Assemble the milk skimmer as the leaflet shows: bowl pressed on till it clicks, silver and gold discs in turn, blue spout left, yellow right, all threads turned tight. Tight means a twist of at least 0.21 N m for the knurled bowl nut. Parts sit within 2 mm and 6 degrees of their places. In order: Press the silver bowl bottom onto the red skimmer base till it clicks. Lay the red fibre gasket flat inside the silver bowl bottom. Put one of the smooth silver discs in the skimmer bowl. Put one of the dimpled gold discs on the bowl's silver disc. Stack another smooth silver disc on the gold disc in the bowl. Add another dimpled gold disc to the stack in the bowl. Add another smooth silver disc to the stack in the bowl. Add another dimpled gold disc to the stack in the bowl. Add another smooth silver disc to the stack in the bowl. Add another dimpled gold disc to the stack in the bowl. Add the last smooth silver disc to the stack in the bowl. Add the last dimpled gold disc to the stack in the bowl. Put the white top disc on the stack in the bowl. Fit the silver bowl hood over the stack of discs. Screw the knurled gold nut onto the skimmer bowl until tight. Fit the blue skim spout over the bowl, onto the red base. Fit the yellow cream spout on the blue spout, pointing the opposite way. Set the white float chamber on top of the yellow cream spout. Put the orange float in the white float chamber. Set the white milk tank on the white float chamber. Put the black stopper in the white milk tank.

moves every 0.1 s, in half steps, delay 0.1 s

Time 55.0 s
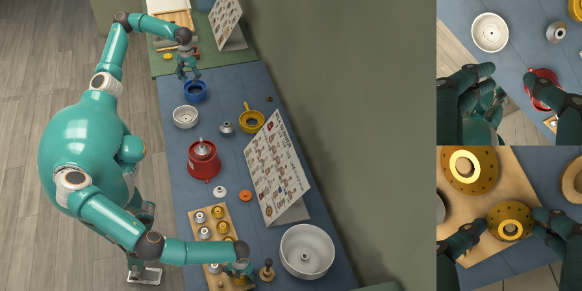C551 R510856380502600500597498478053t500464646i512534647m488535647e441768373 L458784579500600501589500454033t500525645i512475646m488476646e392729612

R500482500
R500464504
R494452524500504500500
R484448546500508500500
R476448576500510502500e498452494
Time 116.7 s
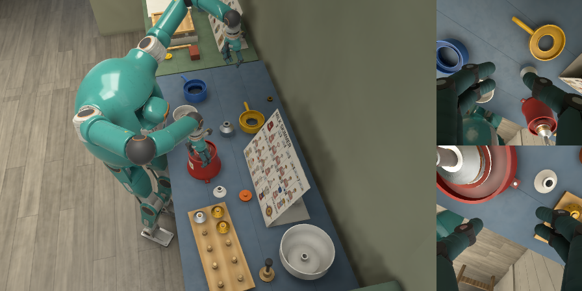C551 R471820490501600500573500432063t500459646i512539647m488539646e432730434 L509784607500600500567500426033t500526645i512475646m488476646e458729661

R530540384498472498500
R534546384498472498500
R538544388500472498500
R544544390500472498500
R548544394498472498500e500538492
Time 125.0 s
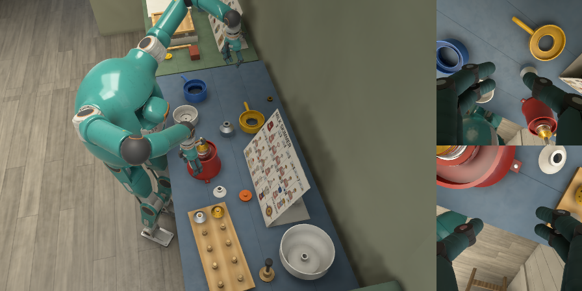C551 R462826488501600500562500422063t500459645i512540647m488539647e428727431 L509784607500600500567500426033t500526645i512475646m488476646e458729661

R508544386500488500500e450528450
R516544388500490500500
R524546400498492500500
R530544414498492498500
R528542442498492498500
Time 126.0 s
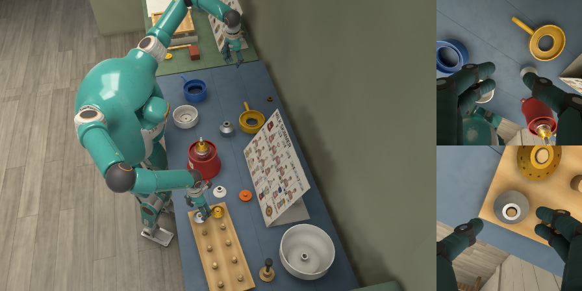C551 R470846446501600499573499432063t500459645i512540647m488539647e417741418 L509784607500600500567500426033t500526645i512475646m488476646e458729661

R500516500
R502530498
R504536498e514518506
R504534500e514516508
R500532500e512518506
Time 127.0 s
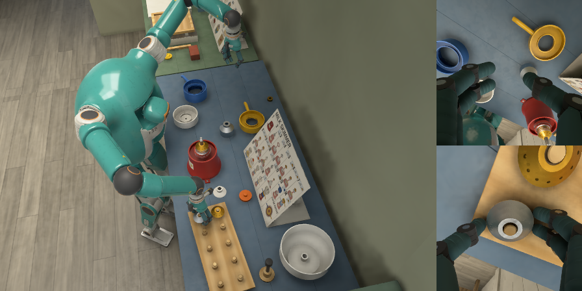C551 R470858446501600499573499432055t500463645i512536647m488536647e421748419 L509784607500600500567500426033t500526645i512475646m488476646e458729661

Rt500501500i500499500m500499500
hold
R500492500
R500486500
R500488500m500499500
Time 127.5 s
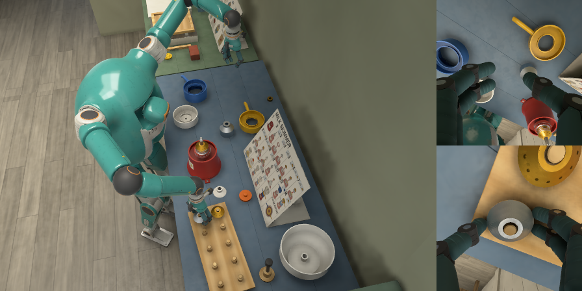C551 R470857446501600499573498432054t500464645i512535647m488535647e421748419 L509784607500600500567500426033t500526645i512475646m488476646e458729661

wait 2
Rt500502500
R500498500
R500484500i500499500
R500466504m500498500
R500450516500502500500
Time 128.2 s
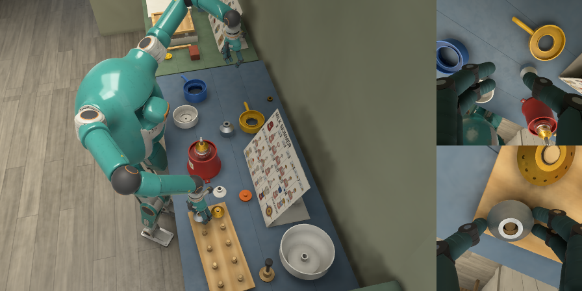C551 R470854446501600499573498432053t500465645i512535647m488535647e420746419 L509784607500600500567500426033t500526645i512475646m488476646e458729661

R502442532500506500500
R502434556500508502500e510456516
R502432578500508502500e522452526
R502430592500508502500e526454534
R502430596500510502500e528458538
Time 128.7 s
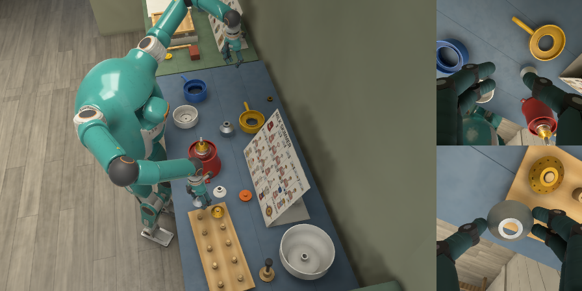C551 R471838457501600499570498428053t500464646i512535647m488535647e421736422 L509784607500600501567500426033t500526645i512475646m488476646e458729661

R504430598500510500500e530458544
R502436598500508502500e534462548
R502434600500508502500e534460552
R502436600502510500500e532460556
R504436602502510500500
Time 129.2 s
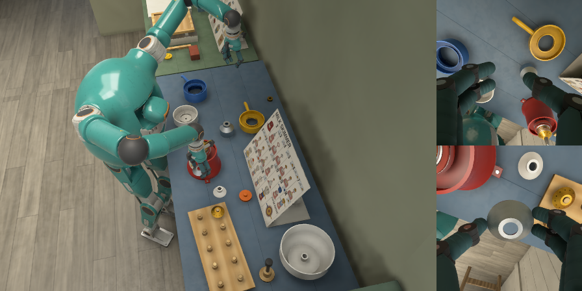C551 R472819484501600499563499422053t500464646i512535647m488535647e429724434 L509784607500600501567500426033t500526645i512475646m488476646e458729661

R504438602500508500500
R504450602500508502500
R504466598500508502500
R504500572502508500500
R502532542502506500500e522510538
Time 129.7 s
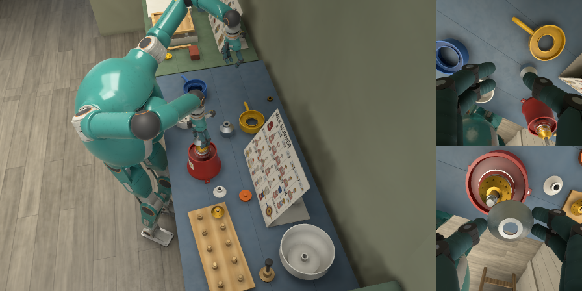C551 R473805512500600499556499417053t500464646i512535647m488535647e438717452 L509784607500600500567500426033t500526645i512475646m488476646e458729661

R500544516
R500536504
R500522500
R500506500
hold
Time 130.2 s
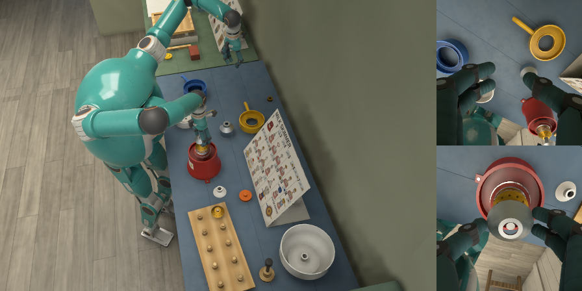C551 R473813518500600500554500416053t500464646i512535647m488535647e443720458 L509784607500600501567500426033t500526645i512475646m488476646e458729661

hold
R500512500
R500522500
R500526500
R500526500
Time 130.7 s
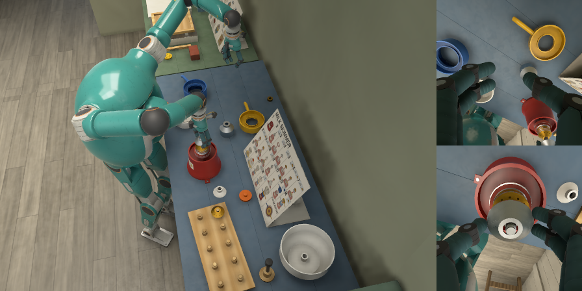C551 R473816518500600500554500416053t500464646i512535647m488535647e443721458 L509784607500600500567500426033t500526645i512475646m488476646e458729661

R500532500
R500534500t500501500m500499500
R500524500
Rt500499500i500501500m500501500
R500502498500502500500t500498500i500503500m500502500
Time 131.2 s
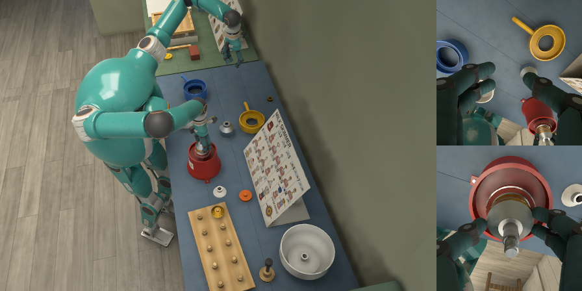C551 R473824518500600500554500416053t500464646i512535647m488535647e446726459 L509784607500600500567500426033t500526645i512475646m488476646e458729661

Rt500496500i500504500m500504500
R500500500t500496500i500504500m500504500
hold
hold
R498478498500496500500t500499500i500501500m500502500
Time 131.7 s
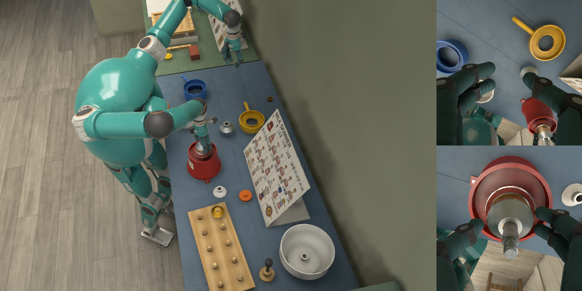C551 R473824518500600500554500416062t500460646i512539647m488539647e446726459 L509784607500600500567500426033t500526645i512475646m488476646e458729661

R494460492500492500500t500499500m500501500
R486456466500484498500e472466466
R478466436500476500500e460472440
R484494406500472500500e456496422
R498522390500470500500e456518416
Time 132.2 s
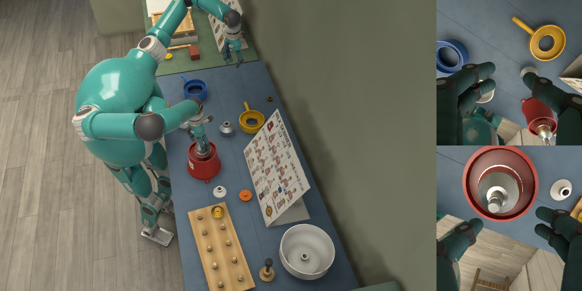C551 R470815510500600500563500422063t500459646i512539647m488540647e440720451 L509784608500600500567500426033t500526645i512475646m488476646e458729661

R508544386500468500500e460534420
R516550388500468500500e464538432
R526552390500468500500
R532552392500468498500
R538554396498466498500
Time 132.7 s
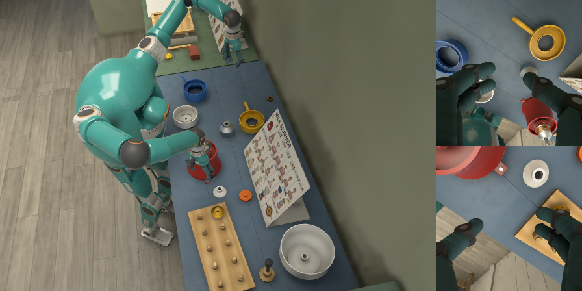C551 R473827477501600500584500446063t500459646i512539647m488540647e429729431 L509784607500600500567500426033t500526645i512475646m488476646e458729661

R544556400498466498500
R552556414500470498500e502548488
R554554428500474498500
R544548456498478498500
R530542480498484498500
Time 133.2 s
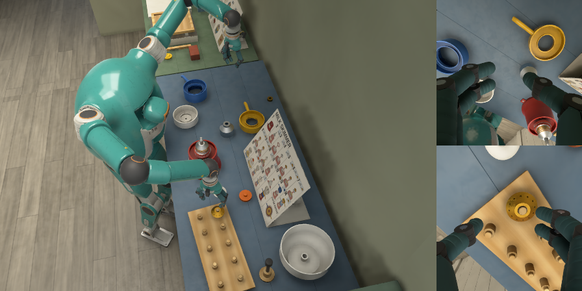C551 R486842453501600500596499471063t500459646i512539647m488540647e427742425 L509784607500600500567500426033t500526645i512475646m488476646e458729661

R516522494
R506506500500498500500
R502500500500498500500
hold
R500500500
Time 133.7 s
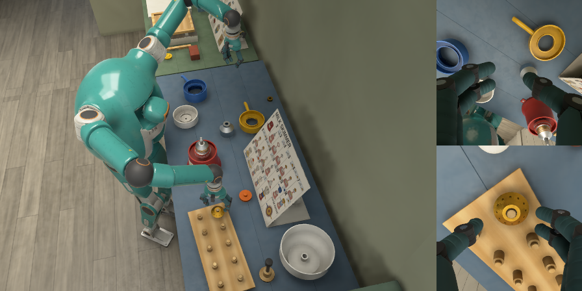C551 R489846452501600500597499477063t500459646i512539647m488540647e429748426 L509784607500600500567500426033t500526645i512475646m488476646e458729661

R500502500
R502514500
R502530500
R502536500
R502534498
R502532498
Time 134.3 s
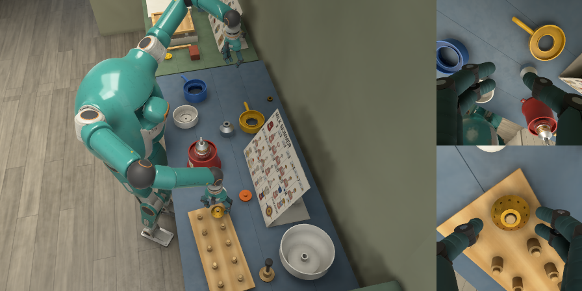C551 R489851452501600500597499477063t500459646i512539647m488540647e431751427 L509784607500600500567500426033t500526645i512475646m488476646e458729661

R500530500t500504500i500496500m500496500e508514506
R500518500t500505500i500495500m500495500
R502506500t500505500m500495500
R502500500t500501500i500499500m500499500
Rt500502500i500498500m500499500
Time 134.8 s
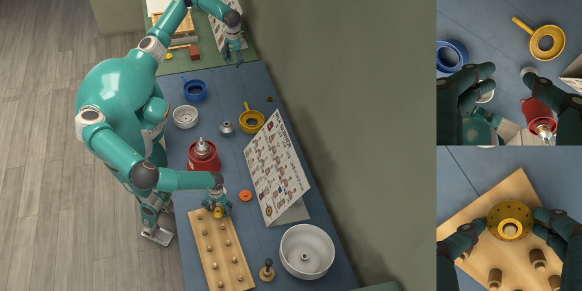C551 R489857451501600499597498477055t500463646i512536647m488536647e432755428 L509784607500600500567500426033t500526645i512475646m488476646e458729661

Rm500499500
hold
R500492500m500498500
R500486500
R500488500t500502500
hold
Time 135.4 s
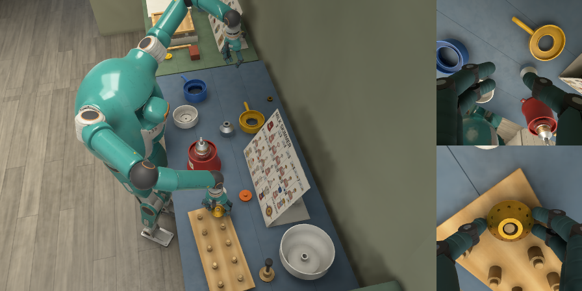C551 R489856451502600500597498477053t500464646i512535647m488535647e432754428 L509784607500600500567500426033t500526645i512475646m488476646e458729661

hold
hold
R500484500
R498464502500502500500
R484450508500508500500
R468446520500514500500
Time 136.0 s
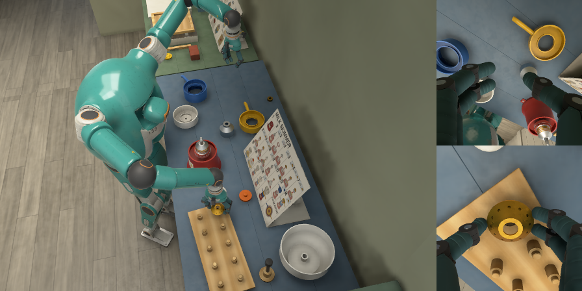C551 R489850452502600499597498476053t500465646i512535647m488535647e431751427 L509784607500600500567500426033t500526645i512475646m488476646e458729661

R456438542500520500500e482440494
R450432562500526502500e486436504
R452428578500528502500e494440512
R458428586500528502500e502444520
R462432590502528502500e510448528
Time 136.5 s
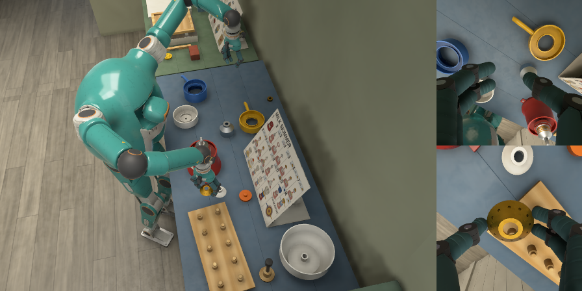C551 R477833467502600499590498456053t500465646i512535647m488535647e426735426 L508784607500600500567500426033t500526645i512475646m488476646e458729661

R468430592502528502500
R474432594500530502500
R480432596500530502500
R484434598500528502500
R490440600500528502500e526456568
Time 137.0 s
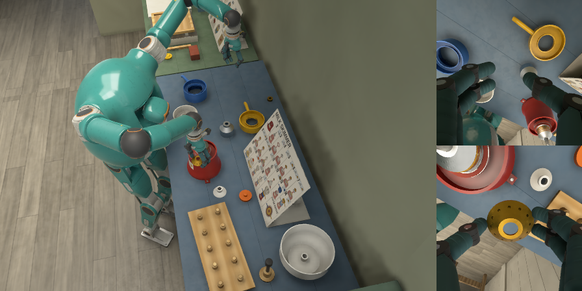C551 R470814493501600499574499433053t500465646i512535647m488535647e430722437 L509784607500600500567500426033t500526645i512475646m488476646e458729661

R502452602500528502500e532464578
R512468598502528502500e534478578
R516504572502524502500
R518532540500518500500
R510542514
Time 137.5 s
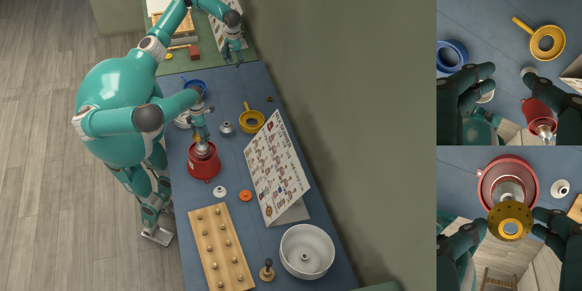C551 R472807516500600499556500417053t500465646i512535647m488535647e439715456 L509784608500600500567500426033t500526645i512475646m488476646e458729661

R504536504502502498500
R500520500
R500508500
hold
hold
R500510500
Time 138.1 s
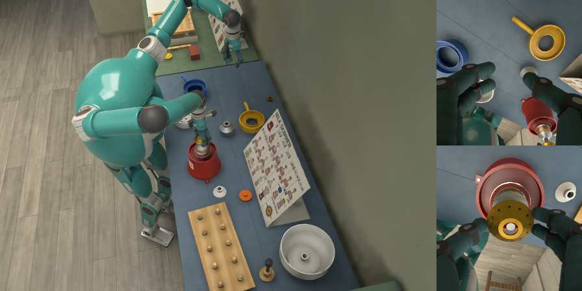C551 R473813518500600500554500416053t500465646i512535647m488535647e442719458 L509784607500600500567500426033t500526645i512475646m488476646e458729661

R500520500
R502524500
R502524500
R500530500
R500532500t500501500
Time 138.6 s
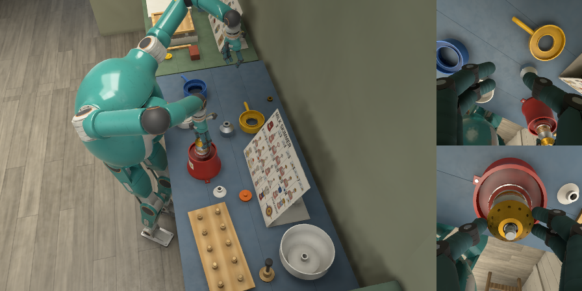C551 R473818518500600500554500416053t500465646i512535647m488535647e444722459 L509784607500600500567500426033t500526645i512475646m488476646e458729661

R500522500m500499500
R500508500500502500500t500499500i500501500m500501500
Rt500498500i500503500m500503500
R500500500500500500500t500496500i500504500m500504500
Rt500495500i500505500m500504500
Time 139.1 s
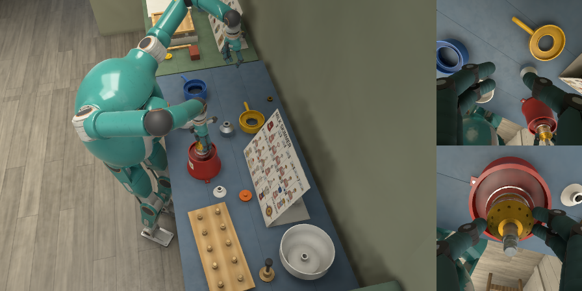C551 R473823518500600500553500415055t500464646i512535647m488536647e445724460 L509784607500600500567500426033t500526645i512475646m488476646e458729661

Ri500503500
R498496500t500498500 Lt500505500i500495500m500495500
R492484494 Lt500513500i500487500m500487500
R482472486 Lt500521500i500479500m500479500
R462478462e470468466 Lt500519500i500480500m500480500
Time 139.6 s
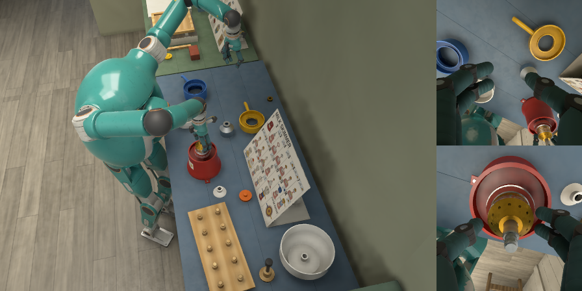C551 R473822517500600500554500416063t500459646i512539647m488539647e445723459 L509784607500600500567500426037t500528645i512473646m488473646e458729661

R448494434t500504500i500496500m500496500e460472446 Lt500513500i500487500
R456518410t500512500i500488500m500488500e458494428
R476540398t500512500e462516422
R506554398i500492500m500493500e472532432
R536562406t500502499i500498499m500498499e486546448
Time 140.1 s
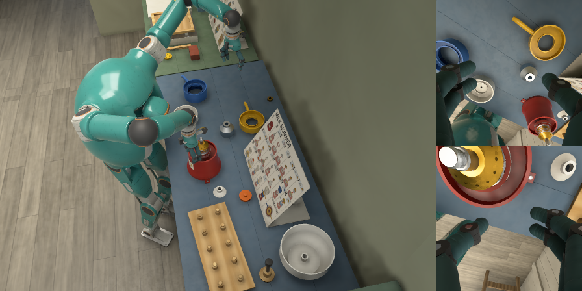C551 R463821501501600500554500416050t500466646i512533647m488533647e435720444 L508784607500600500567500426080t500549645i512452647m488452647e458729661

R564564424t500504500i500496500m500496500e504556470
R584560442t500502499i500498499m500498499e518560492
R592554466t500502500e530560514
R590546488t500501500i500499500m500499500e536558526
R570540502t500501500i500499500e534550530
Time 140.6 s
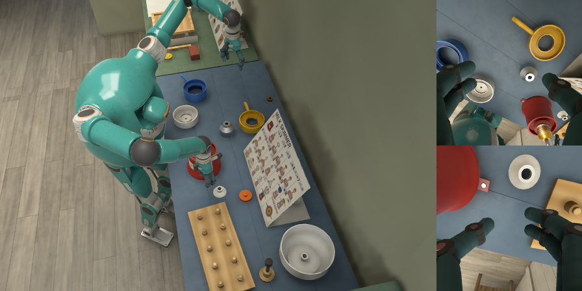C551 R480839479500600500554500416036t500473645i512526646m488526646e437735437 L509784607501600500567500426081t500550645i512452647m488452647e458729661

R546532510e526536524
R524516508t500501500e514516514
Rt500501500m500499500e504506506
hold
Rt500501500i500499500
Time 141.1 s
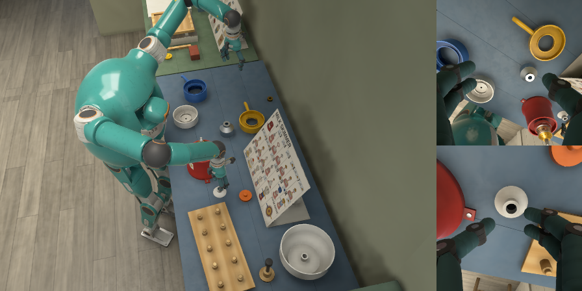C551 R491846480500600500554500416034t500474645i512526646m488526647e442744442 L509784607500600500567500426081t500550645i512452647m488452647e458729661

R498504500t500500501m500499500
Rt500499500
hold
R500500498
hold
Rt500501500
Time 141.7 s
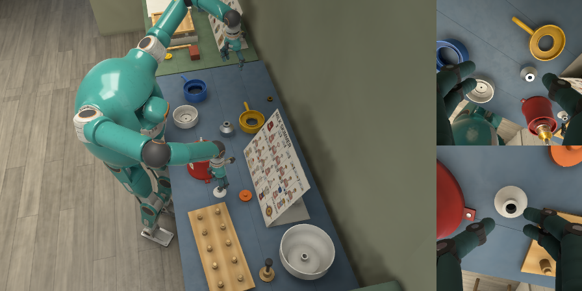C551 R490846480500600499554499416034t500474645i512525646m488525647e442743442 L509784607500600500567500426081t500550645i512452647m488452647e458729661

hold
hold
R502514502
R506530502
R506538502
R504534502
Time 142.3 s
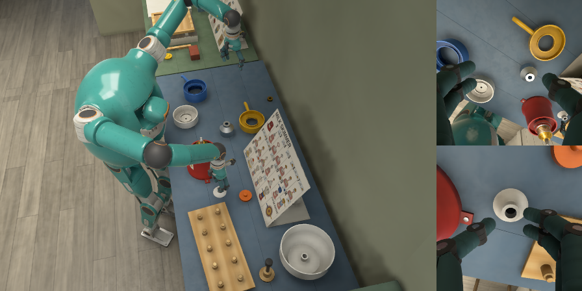C551 R491849480500600500554500416033t500475645i512525646m488525647e443746443 L508784607500600500567500426081t500550645i512452647m488452647e458729661

R502532502
R500530500t500504500i500496500m500496500
R500518500t500505500m500495500
R500508500i500496500m500495500
Rt500505500i500496500m500495500
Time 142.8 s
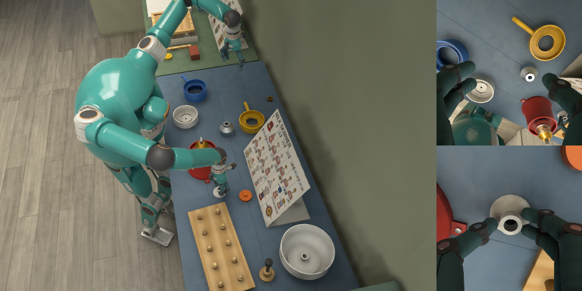C551 R492857480500600499554499416026t500478645i512522646m488521647e444752444 L509784607500600500567500426081t500550645i512452647m488452647e458729661

Rt500505500i500496500m500495500
Rt500505500i500496500m500495500
Rt500499500i500496500m500501500
Rt500502499i500499500m500498499
Rt500506498i500498499m500495498
R500498500t500508497i500497498m500494498
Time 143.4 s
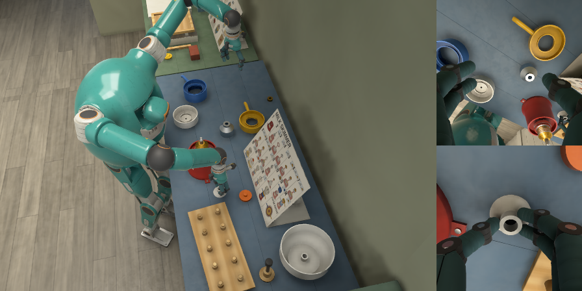C551 R492857480500600499554499416020t500481646i512518647m488519647e444752445 L509784607500600500567500426081t500550645i512452647m488452647e458729661

R500482500e500482498
R500462500t500506498e496468496
R500440500e490456492
R500418502m500494498e484446488
R498402504e480438488
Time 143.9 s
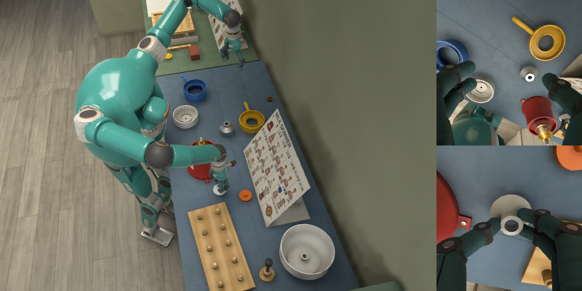C551 R492850480501600500554499416018t500483645i512518646m488518647e443746444 L509784607500600500567500426081t500550645i512452647m488452647e458729661

R496392506e478432490
R492388516e476430496
R484392530t500507498i500496499m500493498e478434502
R476400548t500508497i500495499e482436512
R468414564m500492498e490442522
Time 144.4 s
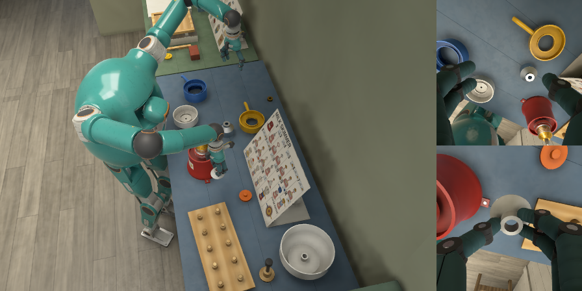C551 R490821484501600500554499416018t500483645i512518646m488518646e437728442 L509784607500600500567500426081t500550645i512452647m488452647e458729661

R460430578e496448532
R454444588e500456542
R454456592e504462548
R456472588e510470552
R464500572e516488544
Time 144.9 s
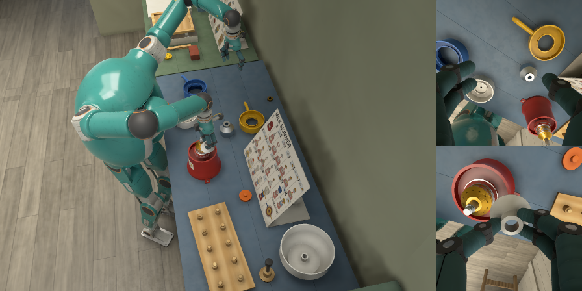C551 R479802506501600500554499416017t500483645i512517646m488518647e436714451 L509783607501600500567500426081t500550645i512452647m488452647e458729661

R476518550e516500534
R488528526e514508520
R494530508
R498520500
hold
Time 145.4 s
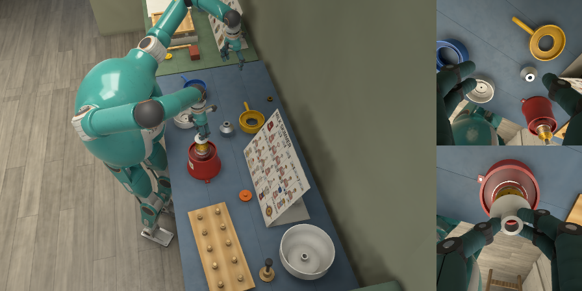C551 R473807518500600500554500416017t500483645i512517646m488518647e440714459 L509784607500600501567500426081t500550645i512452647m488452647e458729661

hold
hold
R500510502
R500520504
R498524502
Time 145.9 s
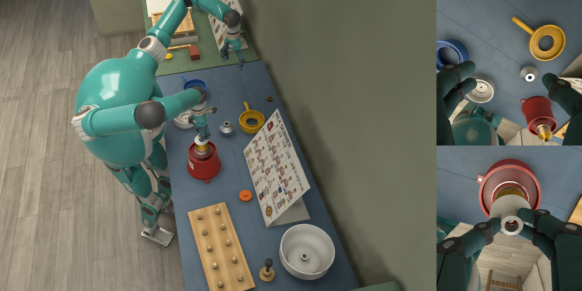C551 R473809518500600500554500416017t500483645i512517646m488518647e441715459 L509784607500600500567500426081t500550645i512452647m488452647e458729661

R498524500
R500528500
R500530500t500506498i500496499m500494498
R500522500t500502499i500499499m500498499
Rt500499500i500501500m500501500
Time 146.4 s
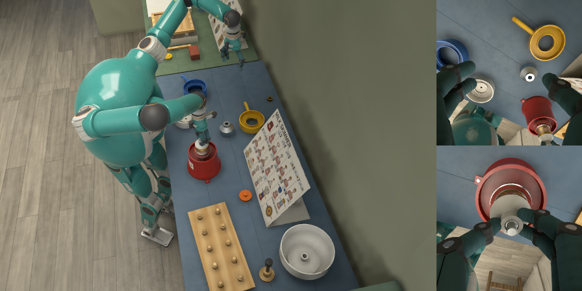C551 R473816518500600500554500416018t500483645i512517646m488518647e443719460 L509784607500600500567500426081t500550645i512452647m488452647e458729661

Rt500498500i500502500m500502500
Rt500497500i500503500m500503500
Rt500496500i500505500m500504500
Rt500494500i500506500m500505500
Ri500504500
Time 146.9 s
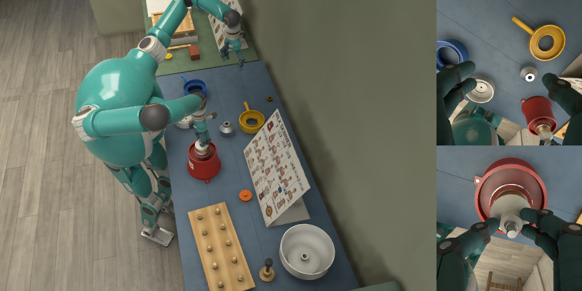C551 R473817518500600500554500416026t500479645i512522646m488522647e443719460 L509784607500600500567500426081t500550645i512452647m488452647e458729661

hold
hold
hold
hold
R498480498500498500500 L498490490500502500500
R496460492500494500500 L494486476500504500500
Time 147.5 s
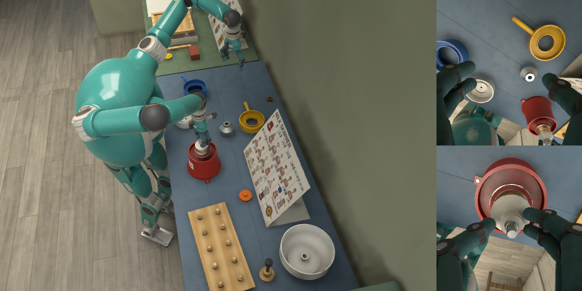C551 R473817518500600500554500416033t500475645i512524646m488525647e443719460 L509784607500600500567500426081t500550645i512452647m488452647e458729661

R486450466500480500500e468472464 L490520458500508500500
R474452436500466502500t500504500i500497500m500495499e454474436 L488564444500510500500
R464456412500458502500i500496500e438480414 L486592434500512500500
R458464400500454500500e426488402 L484604430500512500500
R454464394500452500500t500502500i500499500e414494402 L482604430498512500500
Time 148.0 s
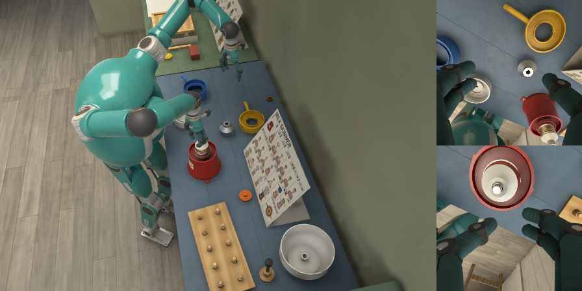C551 R468805506500600500571500430028t500477645i512523646m488522646e433713447 L506794596500600501562501421081t500550645i512452647m488451647e465728656

R454470392500452502500i500499500m500499500e410504408 L482606432498512500500
R456468394500452500500t500503499i500499500m500499500e402506416 L484606432498512500500
R456470394500452502500t500499500e396512424 L484606434500512500500
R456470392500452502500t500499500e392518434 L486602440500512500500
R456468392500452500500e386518446 L490588448498512498500
